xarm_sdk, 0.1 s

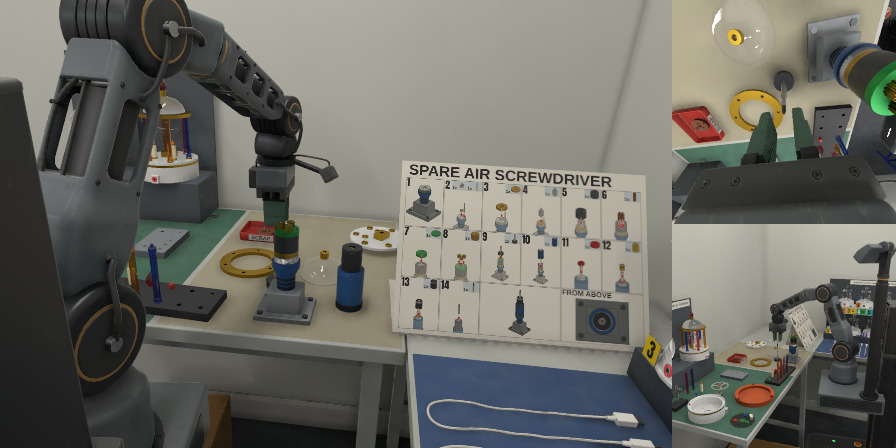R 468 -177 146, 0 0 -100, -99 12 0, 23. Base. Camera -341 -247 447, 93 -5 -36, -4 -100 5
arm.set_servo_cartesian([467.7, -177.0, 146.0, 179.8, -0.1, -96.8])
arm.set_gripper_position(205)
base.move(0.0, 0.0, 0.0)

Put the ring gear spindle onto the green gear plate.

arm.set_servo_cartesian([468.2, -177.0, 136.7, 179.9, -0.1, -93.4])
base.move(-0.1, 0.0, 0.0)
